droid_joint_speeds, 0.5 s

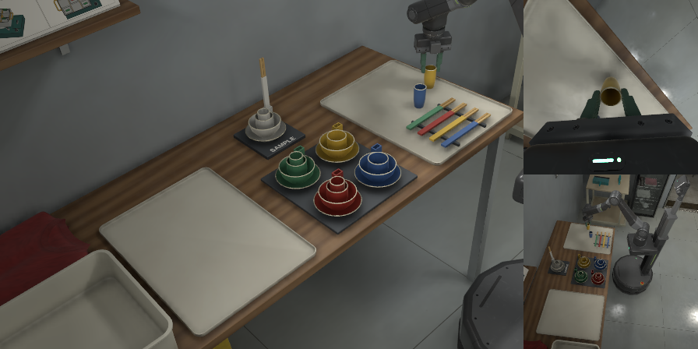R joints 19 55 68 0 57 32, 608 -252 78, 0 0 -100, -77 -64 0, 38. Torso joints 470. Base. Camera -182 1431 1155, 54 -56 -63, -77 -63 -11

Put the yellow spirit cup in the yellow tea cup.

[-0.08, -0.20, -0.01, 0.00, 0.20, 0.08, 0.75, 0.000, 0.000, 0.000, 0.000]
